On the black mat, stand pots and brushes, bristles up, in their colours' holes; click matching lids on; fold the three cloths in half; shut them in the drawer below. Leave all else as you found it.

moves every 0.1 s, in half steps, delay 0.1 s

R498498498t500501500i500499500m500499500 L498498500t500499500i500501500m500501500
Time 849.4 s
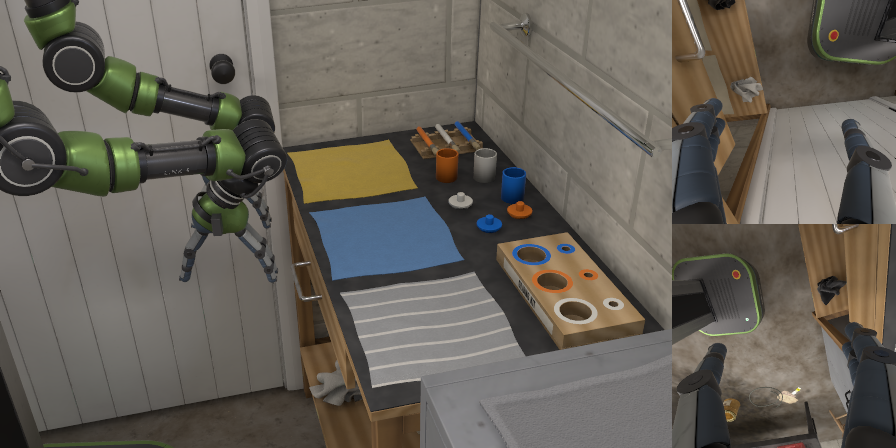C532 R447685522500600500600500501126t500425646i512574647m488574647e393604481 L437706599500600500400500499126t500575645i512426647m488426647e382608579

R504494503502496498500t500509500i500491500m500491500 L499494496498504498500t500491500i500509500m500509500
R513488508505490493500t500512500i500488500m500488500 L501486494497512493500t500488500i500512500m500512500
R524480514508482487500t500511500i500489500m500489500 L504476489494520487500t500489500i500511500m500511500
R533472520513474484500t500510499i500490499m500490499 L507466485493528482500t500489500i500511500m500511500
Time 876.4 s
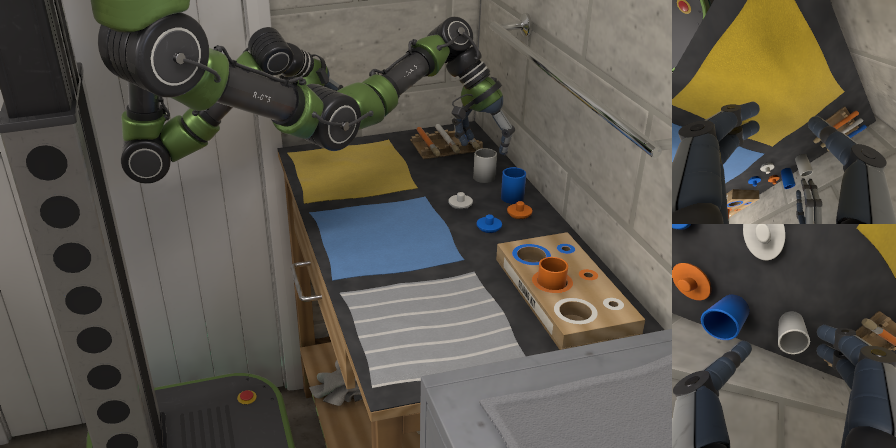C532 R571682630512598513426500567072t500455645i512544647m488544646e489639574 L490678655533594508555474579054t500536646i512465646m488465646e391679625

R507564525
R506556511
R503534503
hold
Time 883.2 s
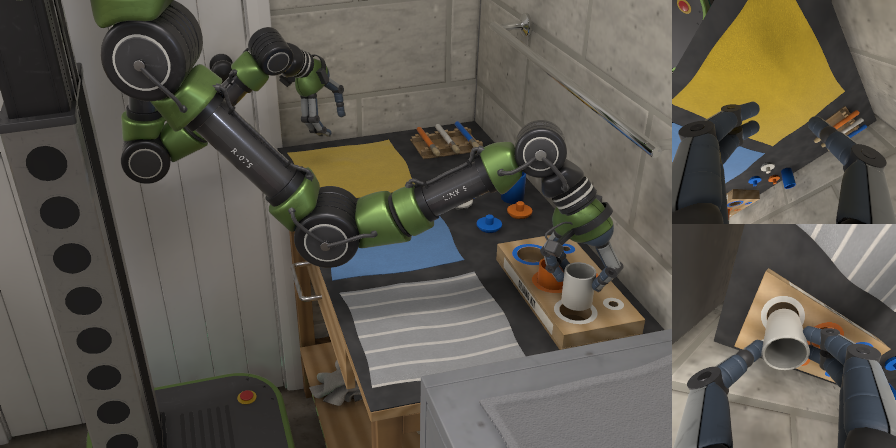C532 R590682505512598514426499567040t500471645i512528647m488529647e490660515 L490678655533594508555474579054t500536646i512465646m488465646e391679625

hold
hold
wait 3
R497498503
hold
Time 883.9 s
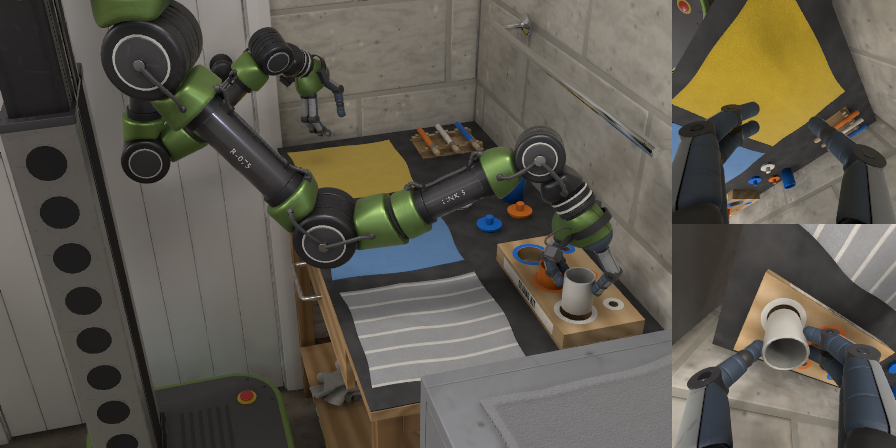C532 R590683505513598514426500567040t500471645i512528647m488529647e490660515 L490678655533594508555474579054t500536646i512465646m488465646e391679625

R497498503
hold
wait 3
R500500500
R500502500499500502500
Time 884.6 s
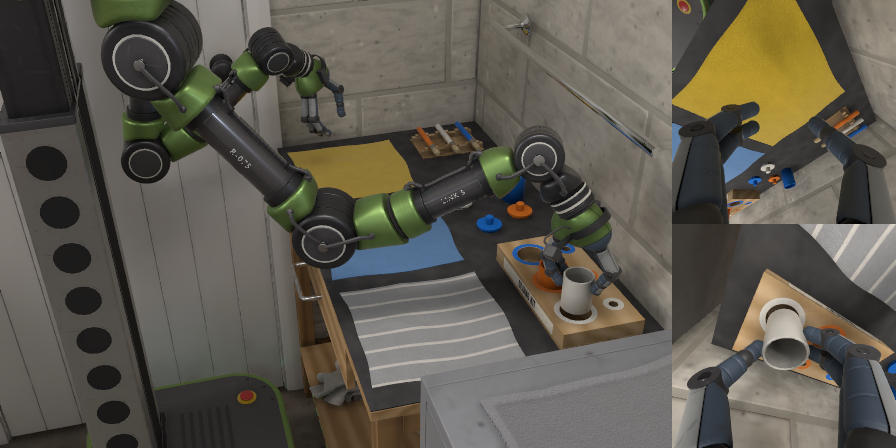C532 R590683505513598514426500567040t500471645i512528647m488529647e490660516 L490678655533594508555474579054t500536646i512465646m488465646e391679625

R498504499501500503500
R498506499t500512497i500489497m500489496
R498506499
R498506499499500502500
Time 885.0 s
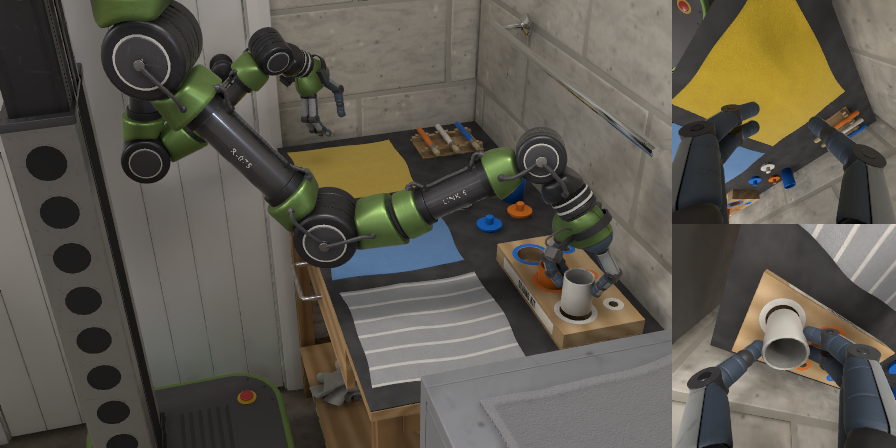C532 R590684505511598514426499567040t500471645i512528647m488529646e490660515 L490678655533594508555474579054t500536646i512465646m488465646e391679625

R498506499
R497506501
R497508501
R497510501
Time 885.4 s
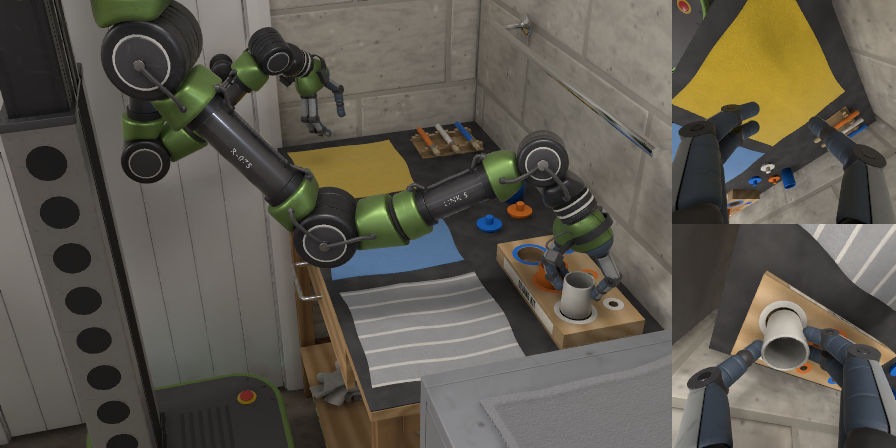C532 R590685505510598514426498567040t500471645i512528647m488528646e490660516 L490678655533594508555474579054t500536646i512465646m488465646e391679625

R498512499
R497514501
R497514501
R497512501
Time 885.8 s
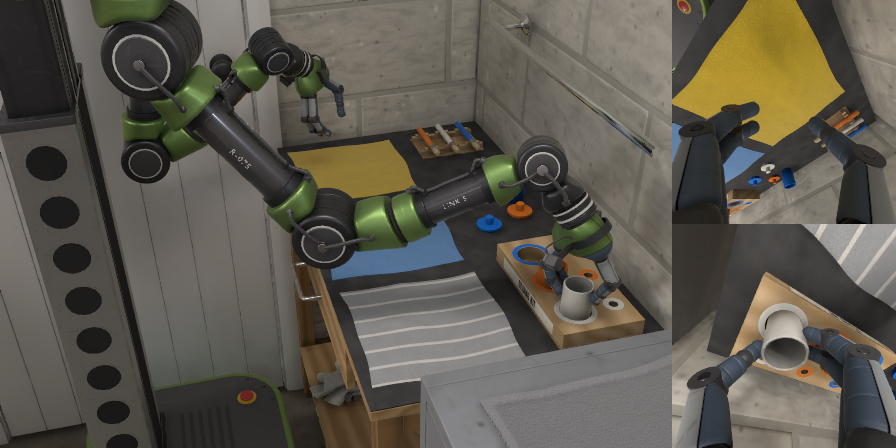C532 R590688505510598514426498567040t500471645i512528646m488528646e489661516 L490678655533594508555474579054t500536646i512465646m488465646e391679625

R499512502
R499512502
R499512502
R497512501
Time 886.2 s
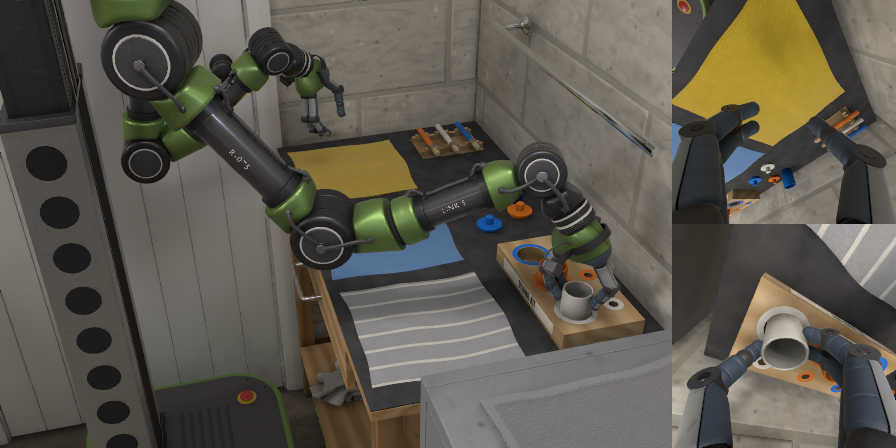C532 R590690505510598514426498567040t500471645i512528646m488528646e489661516 L490678655533594508555474579054t500536646i512465646m488465646e391679625

R498510499
R498508499
hold
R497502501
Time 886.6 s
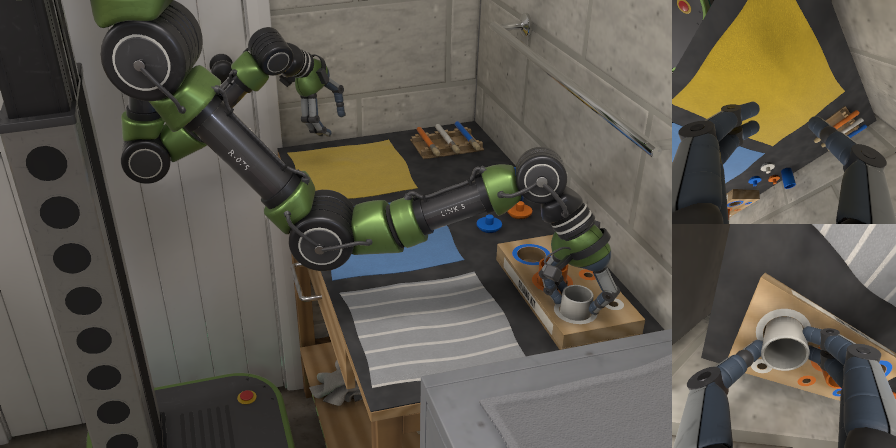C532 R590692505511598514426498567040t500471645i512528646m488528646e488661516 L490678655533594508555474579054t500536646i512465646m488465646e391679625

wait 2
Rt500506499i500495499m500495499
Rt500501500i500499500m500499500
Rt500498500i500501500m500501500
Rt500497500i500503500m500503500
Rt500496500i500504500m500504500
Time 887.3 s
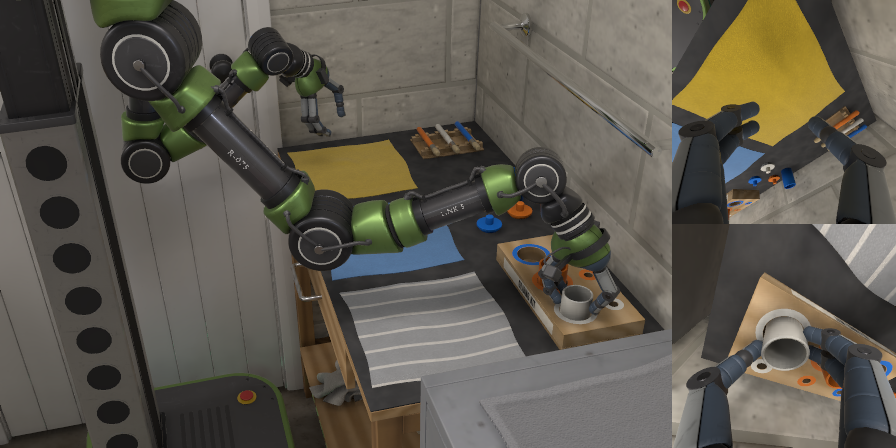C532 R590692505511598514426499567043t500469645i512529647m488530646e488662516 L490678655533594508555474579054t500536646i512465646m488465646e391679625

Rt500492500i500509500m500508500
Rt500492500i500508500
hold
Rm500503501
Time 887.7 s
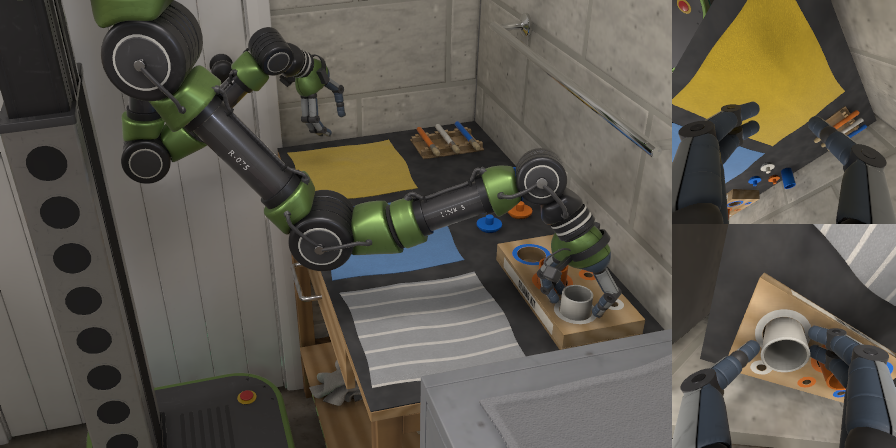C532 R590693505510598514426498567058t500462645i512537647m488537646e488662516 L490678655533594508555474579054t500536646i512465646m488465646e391679625

hold
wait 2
R496476498t500495500i500505500m500504500
R495452502
R491426511m500504500
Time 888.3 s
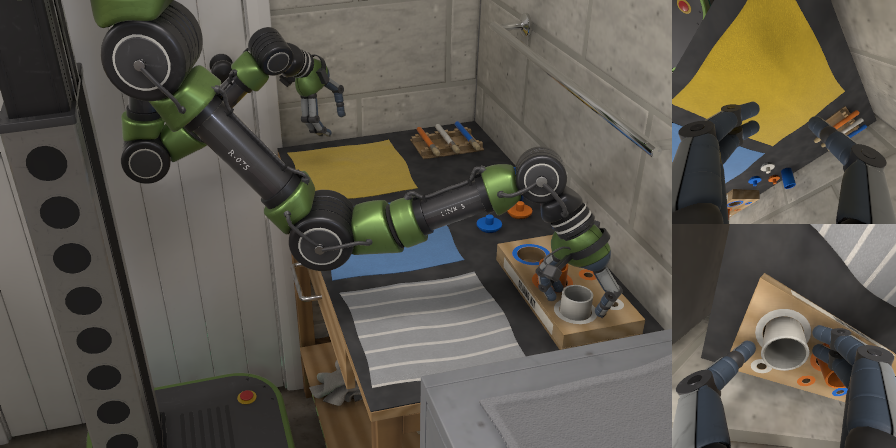C532 R590690505510598514426498567067t500457645i512541647m488541647e489661516 L490678655533594508555474579054t500536646i512465646m488465646e391679625

R488414528501500498500
R486434559
R482464588501500498500
R480488609501502498500
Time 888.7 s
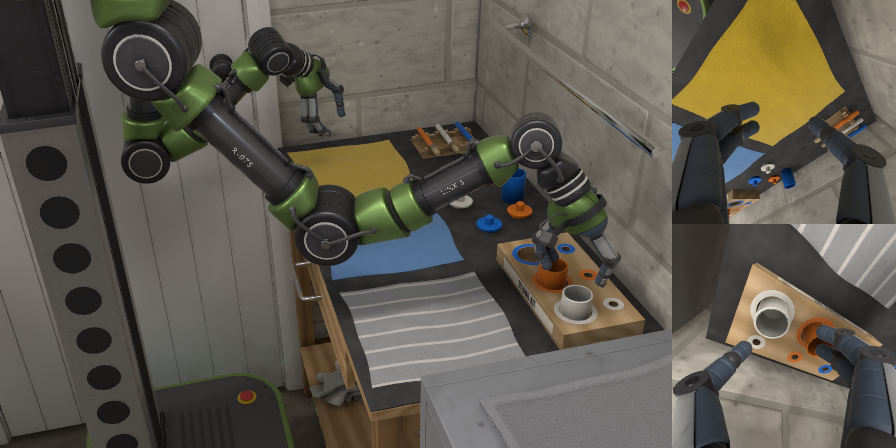C532 R588678513512598514426499567070t500455645i512543647m488543647e490660519 L490678655533594508555474579054t500536646i512465646m488465646e391679625

R481498616503502497500
R481498618
R481500618
R481500618501502498500
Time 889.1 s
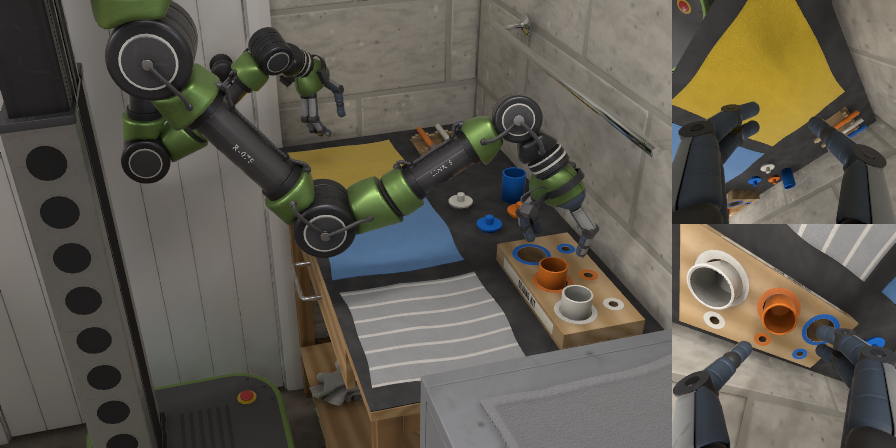C532 R585678531513598515427499568070t500455645i512543647m488543647e488662525 L490678655533594508555474579054t500536646i512465646m488465646e391679625

R481500618502502496500
R481500618
R481500618503502497500
R481500618
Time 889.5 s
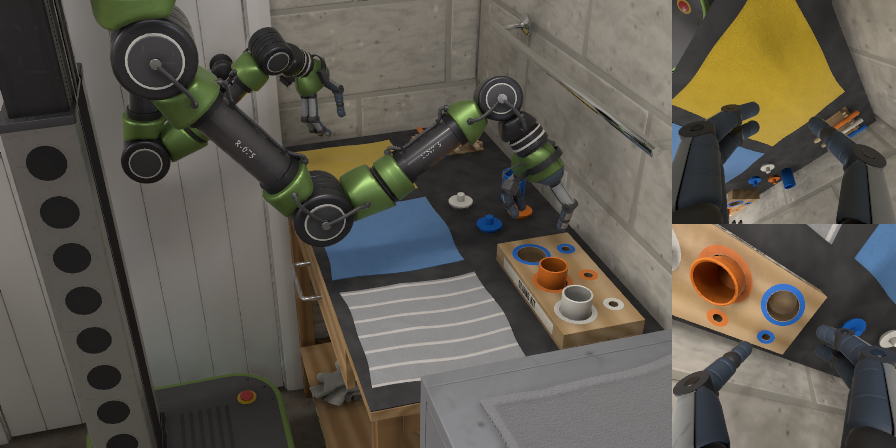C532 R582679553515598516427500569070t500455645i512543647m488543647e486662535 L490678655533594508555474579054t500536646i512465646m488465646e391679625

R481500618503502497500
R483500619
R485500617
R491502618501500498500
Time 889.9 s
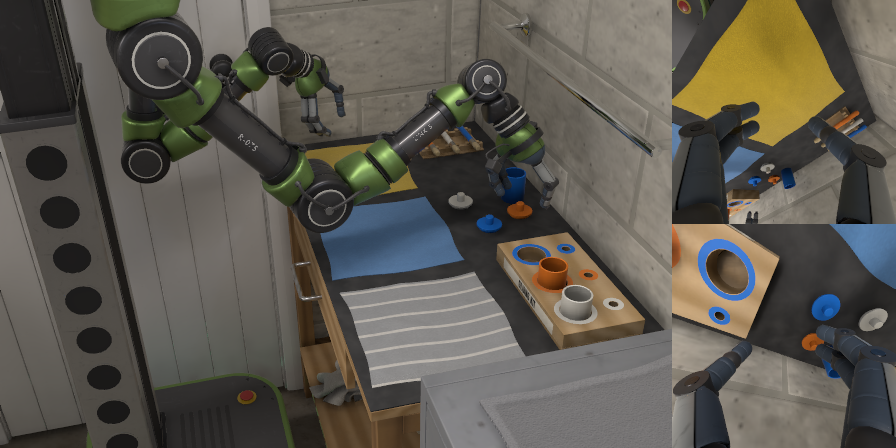C532 R579679571516597517428500569071t500455645i512543647m488543647e485661542 L490678655533594508555474579054t500536646i512465646m488465646e391679625

R499504617
R505504617
R507506616
R510512615
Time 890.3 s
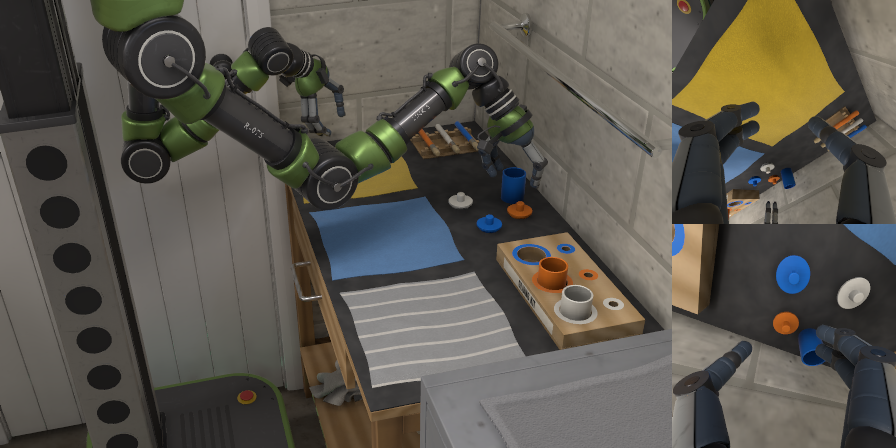C532 R580680592517597517428500570071t500455645i512543647m488543647e487656552 L490678655533594508555474579054t500536646i512465646m488465646e391679625

R512520609
R514538584
R516556555
R514562528
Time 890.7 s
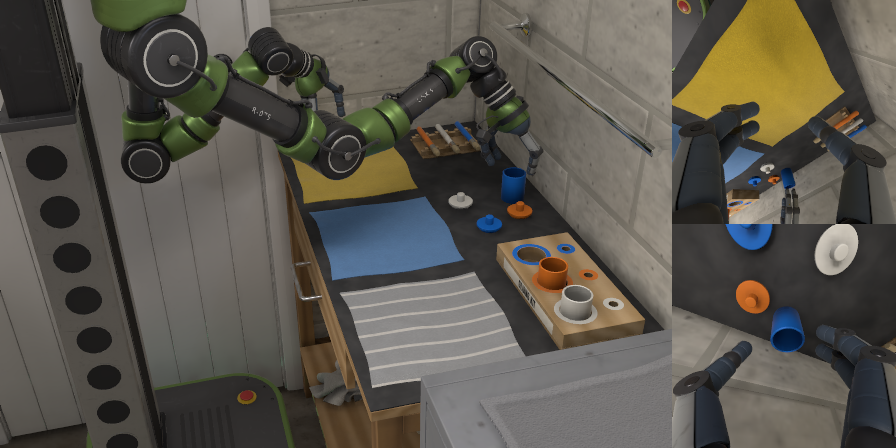C532 R582685609517597517428500570071t500455645i512543647m488543647e491647562 L490678655533594508555474579054t500536646i512465646m488465646e391679625

R510552513
R505532504
hold
hold
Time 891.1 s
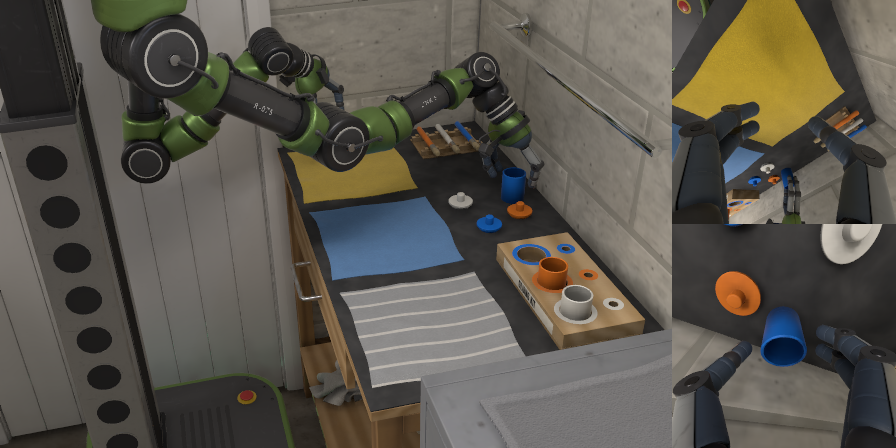C532 R584693612517597517428500570071t500455645i512543647m488543647e492644564 L490678655533594508555474579054t500536646i512465646m488465646e391679625

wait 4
R499498497
R500498496
hold
hold
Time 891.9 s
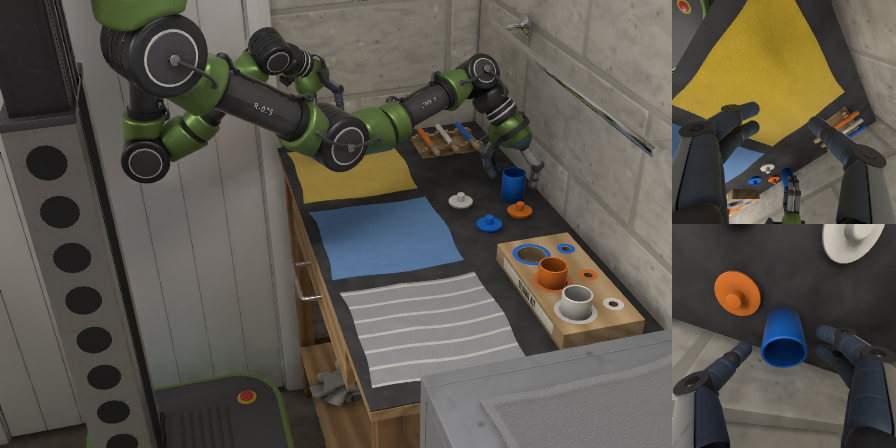C532 R584693612517597517428500569071t500455645i512543647m488543647e492644564 L490678655533594508555474579054t500536646i512465646m488465646e391679625

hold
Rt500505500i500496500m500496500
Ri500495500m500495500
Rt500506500i500495500
Rt500505500i500495500m500495500
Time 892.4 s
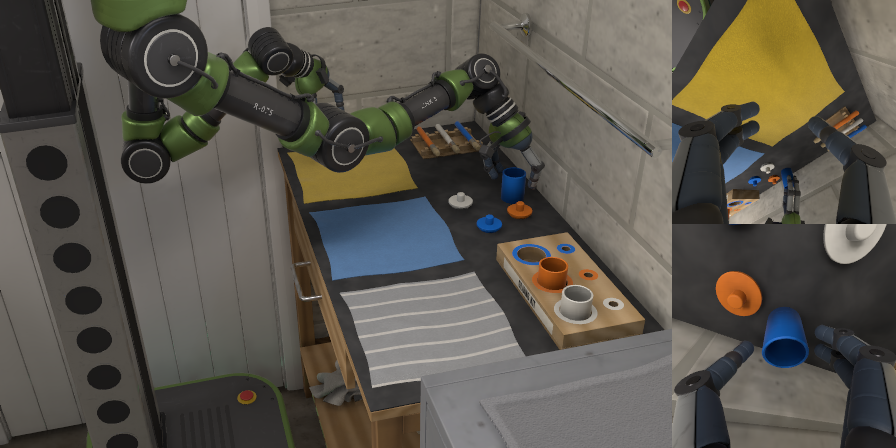C532 R584693612517597517428500569063t500459645i512540647m488540647e492644564 L490678655533594508555474579054t500536646i512465646m488465646e391679625

Rt500505500i500495500m500495500
Rt500505500i500495500m500495500
Rt500505500i500495500m500495500
Rt500505500i500495500m500495500
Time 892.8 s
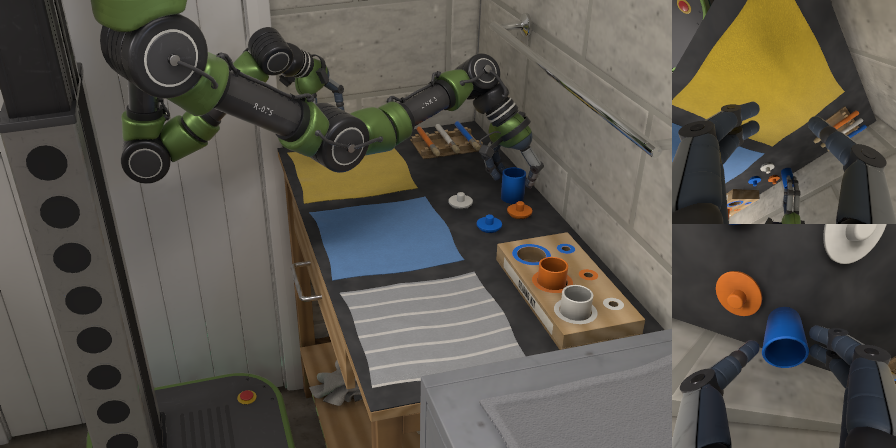C532 R584693612517597517428500569053t500465645i512535647m488535647e492644564 L490678655533594508555474579054t500536646i512465646m488465646e391679625

Rt500504500i500495500m500495500
Rt500505500i500495500m500495500
Rt500504500i500495500m500494500
Rt500499500i500495500m500499500
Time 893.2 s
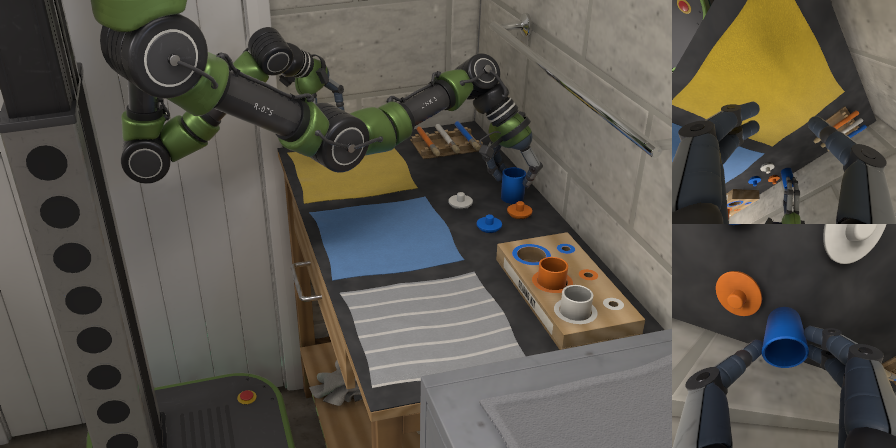C532 R584693612517597517428500569043t500470645i512529647m488530647e492644564 L490678655533594508555474579054t500536646i512465646m488465646e391679625

Rt500502499i500498499m500497499
Rt500508498i500495498m500494498
Rt500514497i500492498m500491498
Rt500514497m500490498
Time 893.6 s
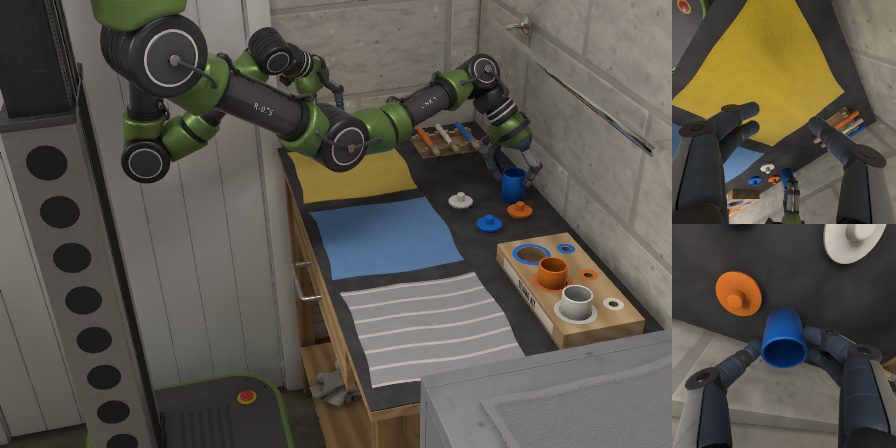C532 R584693612517597517428500569041t500470645i512528646m488529647e492644564 L490678655533594508555474579054t500536646i512465646m488465646e391679625

Ri500491498
R496498498i500490498m500489498
hold
Rm500489497
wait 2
R491478496
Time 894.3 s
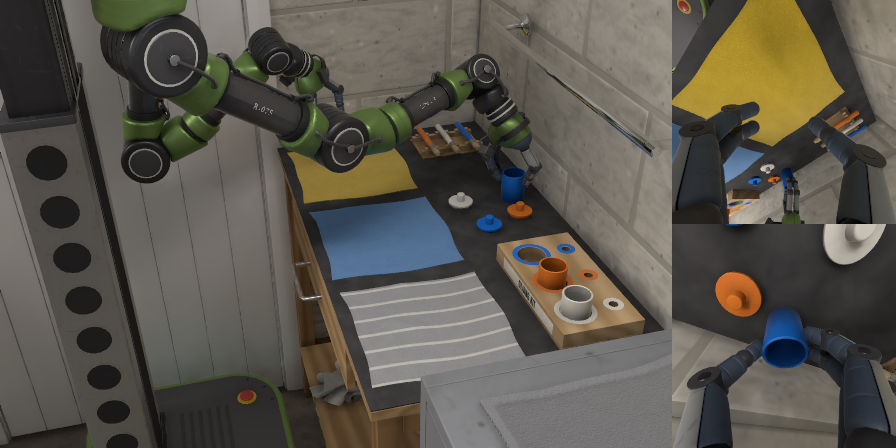C532 R584693612517597517428500569040t500471645i512528646m488529647e492644564 L490678655533594508555474579054t500536646i512465646m488465646e391679625

R483456495
R467432486
R454424470
R461438438
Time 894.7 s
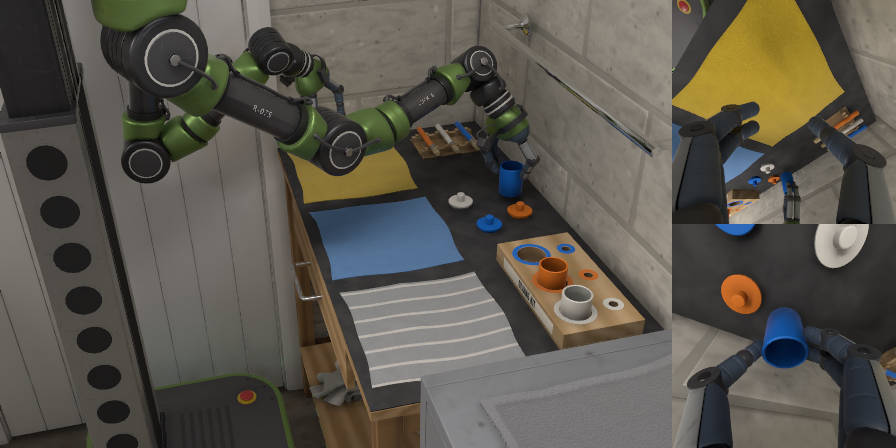C532 R582688611517597517428500569040t500471645i512528646m488529646e490646563 L490678655533594508555474579054t500536646i512465646m488465646e391679625

R478462408
R493484388
R500494381
R501496379
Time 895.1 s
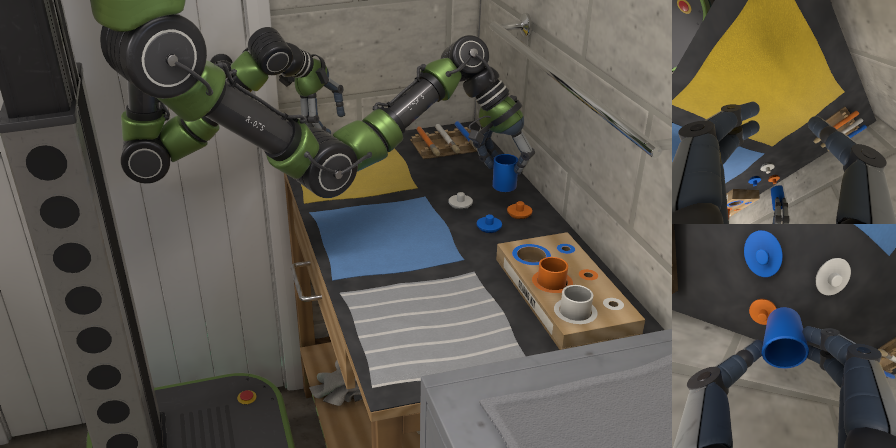C532 R577680598517597517428500569040t500471645i512528646m488529646e487654556 L490678655533594508556474579054t500536646i512465646m488465646e391679625

R501496379
R499496378
R501496379
R503500380
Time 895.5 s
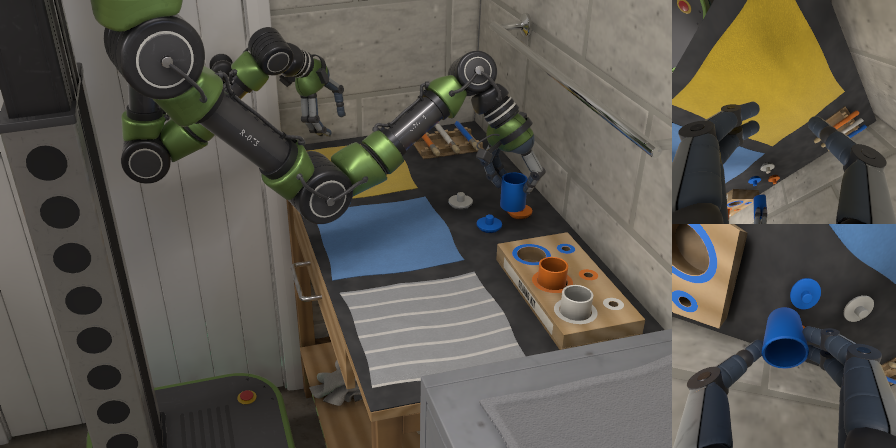C532 R578679575517597517428500569040t500471645i512528646m488529646e484661543 L490678655533594508555474579054t500536646i512465646m488465646e391679625

R504504382
R505512391
R507516405
R506516424
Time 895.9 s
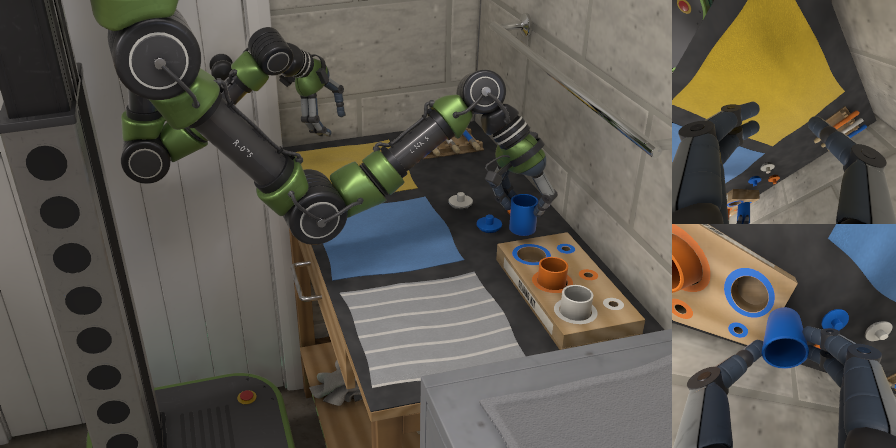C532 R579680556517597517428500569040t500471645i512528646m488529646e482665535 L490678655533594508555474579054t500536646i512465646m488465646e391679625

R505514441
R502508464
hold
hold
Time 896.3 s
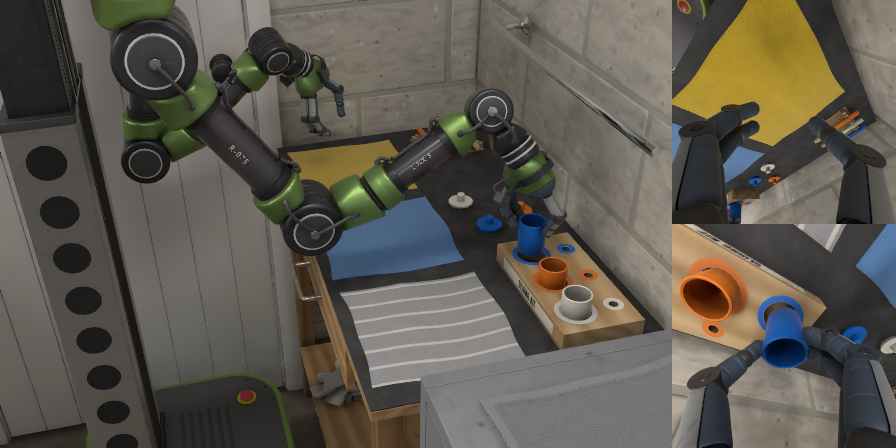C532 R580683546517597517428500569040t500471645i512528646m488529646e481665532 L490678655533594508555474579054t500536646i512465646m488465646e391679625

hold
hold
hold
hold
R497498501
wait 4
R499500502
R500500500499500502500
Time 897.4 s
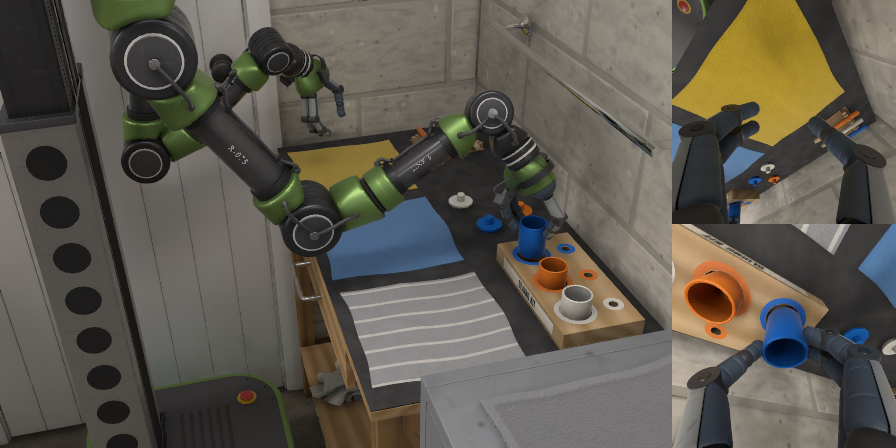C532 R580683546517597517428500569040t500471645i512528646m488529646e481666531 L490678655533594508555474579054t500536646i512465646m488465646e391679625

R500502500
R500504500497500501500
R500506500
R497504501
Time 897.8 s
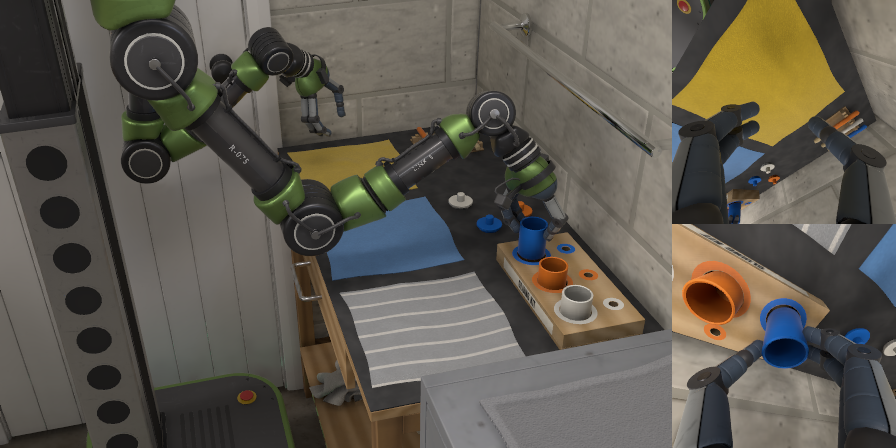C532 R580684546516597516428500569040t500471645i512528646m488529646e482665532 L490678655533594508555474579054t500536646i512465646m488465646e391679625

R497504501
R498506499
R498510499
R498512499
